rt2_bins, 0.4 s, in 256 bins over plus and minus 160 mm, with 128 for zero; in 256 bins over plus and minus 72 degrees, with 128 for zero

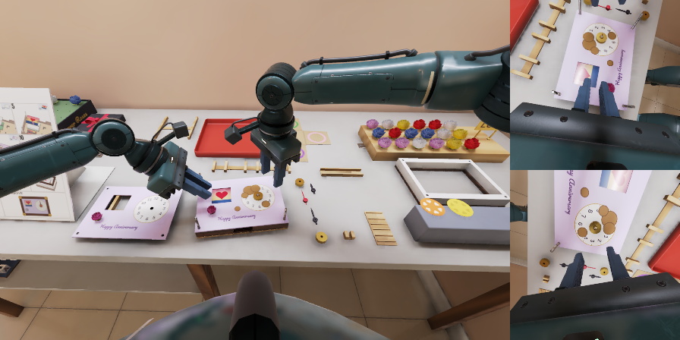R 468 -39 97, 1 0 -100, 85 53 0, 40. L 443 115 74, 8 -64 -77, -99 -12 0, 16. Base. Head 0 44. Camera 111 0 457, 72 0 -69, 0 -100 0

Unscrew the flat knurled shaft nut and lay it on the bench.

0 122 149 128 128 128 103 163 128 131 128 128 128 128 218 128 128 128 128 128
